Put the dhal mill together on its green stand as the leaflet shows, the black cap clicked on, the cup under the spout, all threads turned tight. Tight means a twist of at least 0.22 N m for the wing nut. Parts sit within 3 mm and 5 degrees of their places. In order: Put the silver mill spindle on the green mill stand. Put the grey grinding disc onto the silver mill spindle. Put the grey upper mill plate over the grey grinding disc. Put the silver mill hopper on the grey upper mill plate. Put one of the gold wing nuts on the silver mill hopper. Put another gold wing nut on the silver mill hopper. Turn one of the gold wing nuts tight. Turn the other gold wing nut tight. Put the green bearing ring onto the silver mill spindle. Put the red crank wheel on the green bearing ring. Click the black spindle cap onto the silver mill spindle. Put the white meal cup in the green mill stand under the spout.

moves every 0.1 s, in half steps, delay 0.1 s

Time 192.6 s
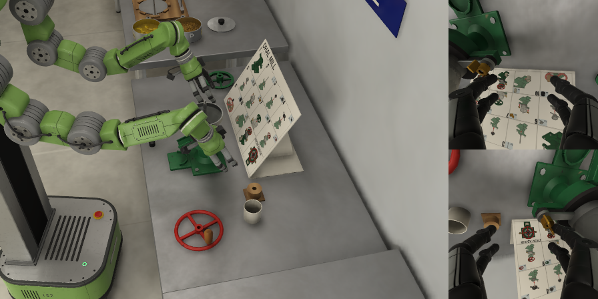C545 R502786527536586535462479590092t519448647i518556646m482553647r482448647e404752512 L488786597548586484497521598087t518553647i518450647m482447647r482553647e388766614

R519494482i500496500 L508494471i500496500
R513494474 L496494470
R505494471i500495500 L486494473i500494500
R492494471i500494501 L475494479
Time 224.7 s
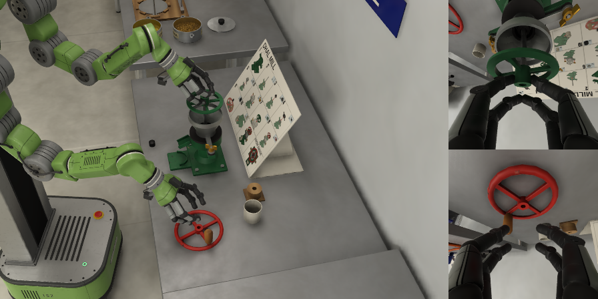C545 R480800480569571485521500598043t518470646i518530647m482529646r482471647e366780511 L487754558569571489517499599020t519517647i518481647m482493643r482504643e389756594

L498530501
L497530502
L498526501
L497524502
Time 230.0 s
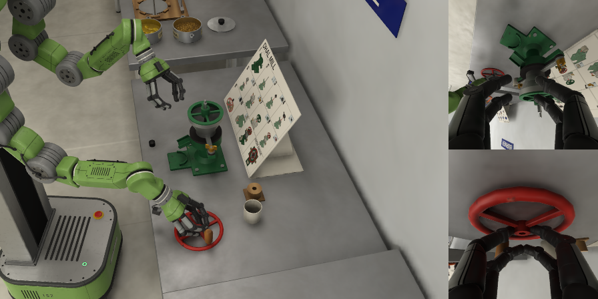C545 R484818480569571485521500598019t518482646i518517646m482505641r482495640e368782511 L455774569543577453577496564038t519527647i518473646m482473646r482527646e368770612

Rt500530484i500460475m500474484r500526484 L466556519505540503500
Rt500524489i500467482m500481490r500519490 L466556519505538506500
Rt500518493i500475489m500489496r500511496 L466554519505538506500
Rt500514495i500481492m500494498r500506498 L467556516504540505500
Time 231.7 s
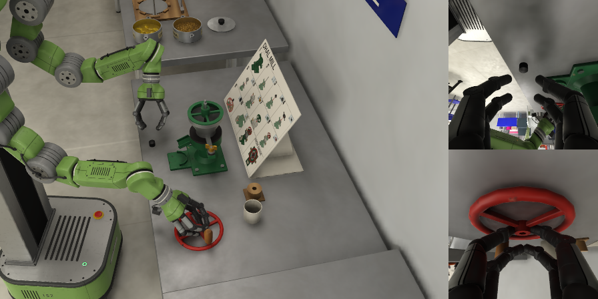C545 R484817480569571485521500598020t519481646i518517646m482506642r482495642e368782511 L437805577498584445600500496038t519527647i518473646m482473646r482527646e365775616

hold
R498496501
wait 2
R497486502
R497472502
R499450506502502499500t500517493i500478490m500490495r500509495
R500432513t499520492i501474487m500486493r500513493
R501416524499504498500t499523490i501470484m500483490r500517490
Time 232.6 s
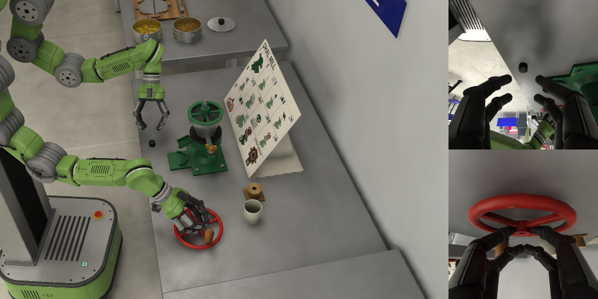C545 R484812480569571485522499598020t519482646i518517646m482506642r482495642e368781511 L437805577498584445600500496038t519527647i518473646m482473646r482527646e364775616

R503410536499504498500t499525488i501466481m500479487r500520488
R507406548500506500500t500528486i501463478m500476485r500523485
R509404554500508500500t500530484i501460474m500473482r500526482
R510402558500508500500m500474483r500526483
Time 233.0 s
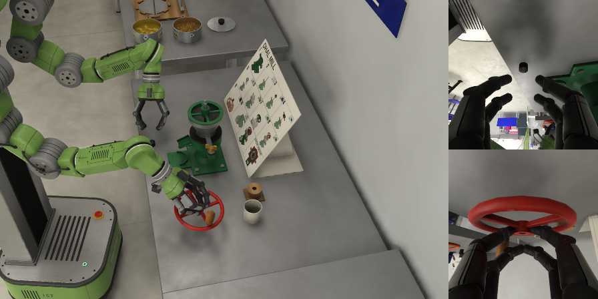C545 R486792489568571482526500597019t519483646i518517646m482505642r482495641e372776513 L437805577498584445600500496038t519527647i518473646m482473646r482527646e364775616

R509400559500508500500i501459475
R507400561500508500500i501460475
R507400561500510500500
R509402559500510500500
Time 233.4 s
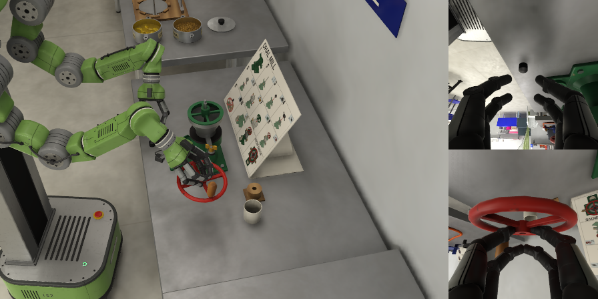C545 R488773501567571478532500595019t519483646i518517646m482505642r482495641e380769517 L437805577498584445600500496038t519527647i518473646m482473646r482527646e364775616

R508400562499508498500
R507406563500508500500e550456532 Le503498500
R505408568500508500500t499529485i501459474
R503416572500510500500i501459474
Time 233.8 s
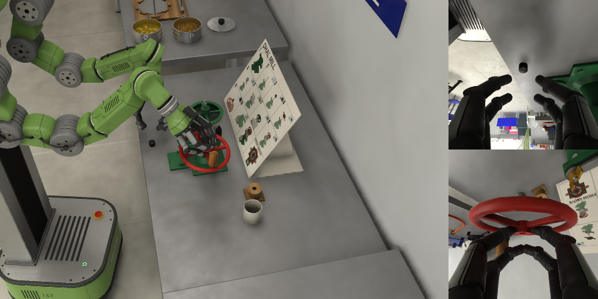C545 R490755513566571474538500593019t519483646i518517646m482505642r482495641e389760523 L437805577498584445600500496038t519527647i518473646m482473646r482527646e364774616

R503428574500508500500i501459474
R499444577500508500500i501459474
R498456578500508500500i501459474
R493474579500508500500i501459474
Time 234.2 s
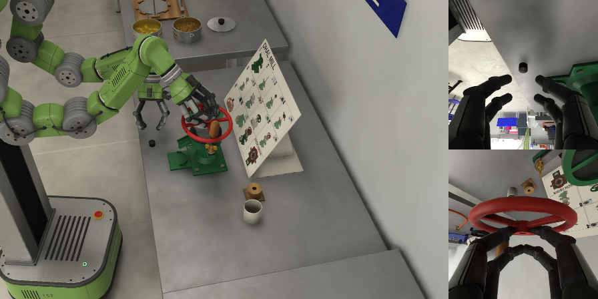C545 R490744527564571470543500590019t519483646i518517646m482505642r482495641e395750533 L437805577498584445600500496038t519527647i518473646m482473646r482527646e364774616

R492488583500506500500i502459474 L497498500
R489504590500506500500i502459474
R489510593500508497500i502459474
R488520585i502459474
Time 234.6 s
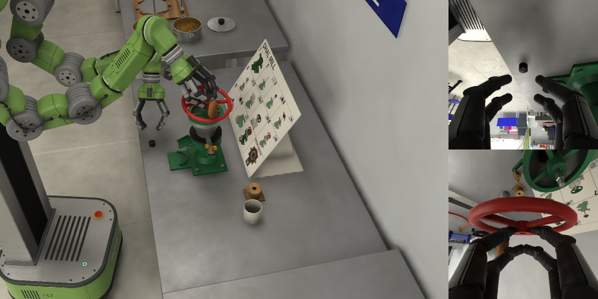C545 R489743546562570466548500588019t519483646i518517646m482505642r482495641e395747543 L437805577498584445600500496038t519527647i518473646m482473646r482527646e364774616

R489522570500504500500i502459474
R492520545i502459474
R495514522500502500500i502459474
Ri502459474
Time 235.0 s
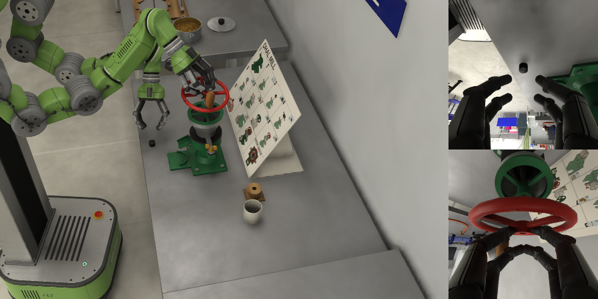C545 R488748557561570464550500587019t519483646i518517646m482505642r482495641e393747548 L437805578498584445600500496038t519527647i518473646m482473646r482527646e364774616

Ri502459474
R496496498i502459474
Ri502459474
Ri502459474
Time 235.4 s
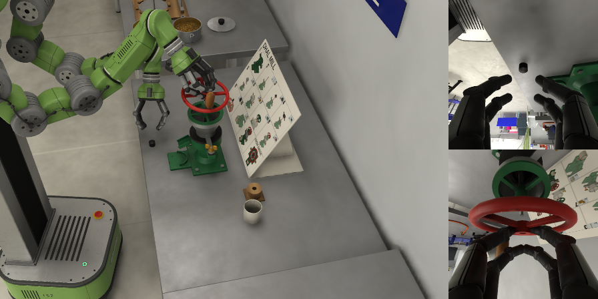C545 R488749557562570464550500586019t519483646i518517646m482505642r482495641e393747548 L437805578498584445600500496038t519527647i518473646m482473646r482527646e364774616

Ri502459474
R496496498i502459474
R495496497i502459474
Ri502459474
Ri502459474
Ri502459474
Ri502459474
R497496500499502498500i502459474
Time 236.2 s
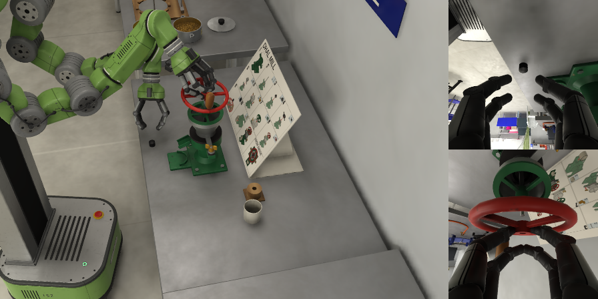C545 R487749557562570464550500586019t519483646i518517646m482505642r482495641e393748548 L437805578498584445600500496038t519527647i518473646m482473646r482527646e364774616

R496496501496502495500i502459474
R494496502493502491500i502459474
R493496501487504487500i503459474
R493496501487504487500i503459474
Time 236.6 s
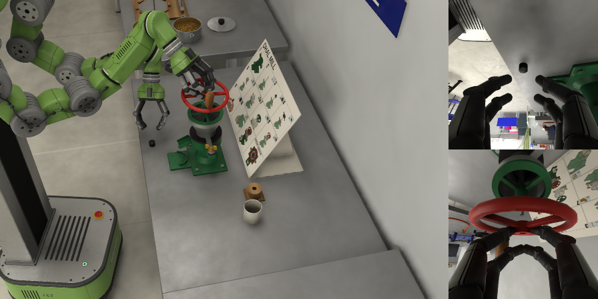C545 R487749557565565460552501585019t519483646i518517646m482505642r482495641e391750549 L437805578498584445600500496038t519527647i518473646m482473646r482527646e364774616

R493498501489504489500i503459474
R494498499492502493500i503459474
Ri503459474
Ri503459474
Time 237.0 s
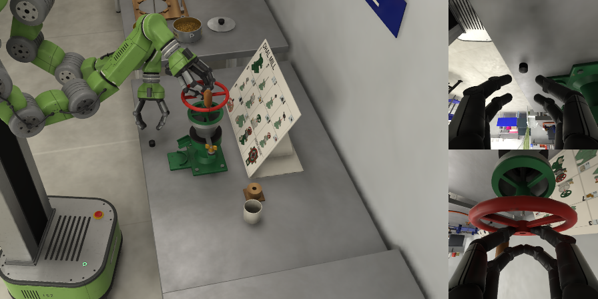C545 R487749557567559455554503584019t519483646i518517646m482505642r482495641e390752550 L437805578498584445600500496038t519527647i518473646m482473646r482527646e364774616

Ri503459474
Ri503459474
Ri503459474
R496500498i503459474
R496504498i503459474
R496508498499498498500i503459474
R497512500i503459474
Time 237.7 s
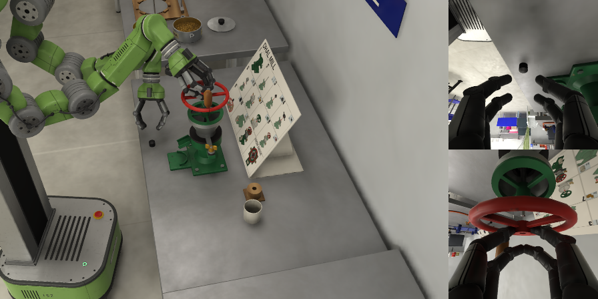C545 R487750557567559455553503584019t519483646i518517646m482505642r482495641e389753549 L437805578498584445600500496038t519527647i518473646m482473646r482527646e364774616

R496518501500498500500i503459474
R494518499i503459473
R496518498i503459473
R498516497i503459473
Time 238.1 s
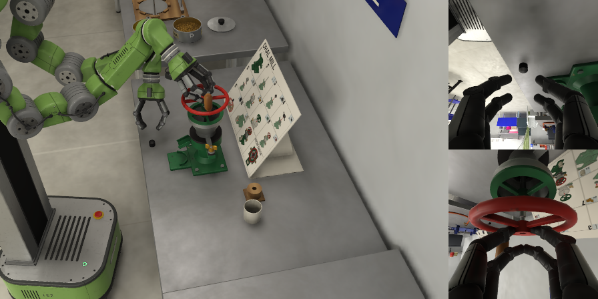C545 R487754557568559456552503585019t519483646i518517646m482505642r482495641e388755549 L437805578498584445600500496038t519527647i518473646m482473646r482527646e364774616

R497514500i503459473
R497512500i503459473
R497514500i503459473
R496514498i503459473
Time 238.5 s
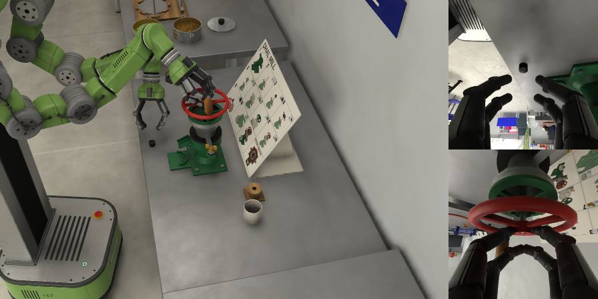C545 R487757557568559456552503585019t519483646i518517646m482505642r482495641e387757548 L437805578498584445600500496038t519527647i518473646m482473646r482527646e364774616

R496512498i503459473
R496506498t499528485i504459473
Ri504459473
Ri504459473
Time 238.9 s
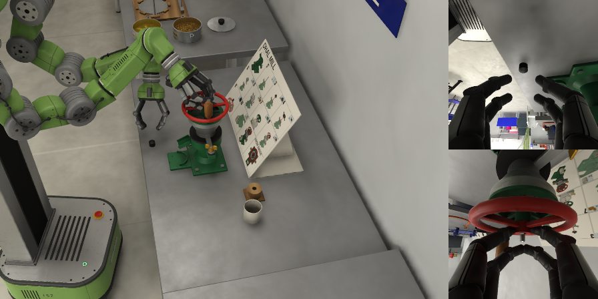C545 R487760557568559456552503585019t519483646i518517646m482505642r482495641e387758548 L437805578498584445600500496038t519527647i518473646m482473646r482527646e364774616

Ri504459473
Ri504459473
R497498500t500515494i502477490m500486493r500514493
Rt501500500i500499500m500499500r500501500
Rt500499500i500501500m500501500r500499500
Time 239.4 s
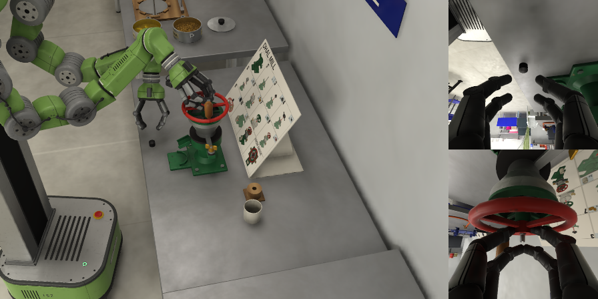C545 R487760557568559456552503585021t519481647i518518647m482507643r482494642e387758548 L437805578498584445600500496038t519527647i518473646m482473646r482527646e364774616

Rt500499500i500502500m500501500r500499500
Rt499499499m500501499r500499499
Rt500498500i500502500m500502500r500498500
Rt500492500i500507500m500512502r500487502
Ri500506499m500515503r500485503
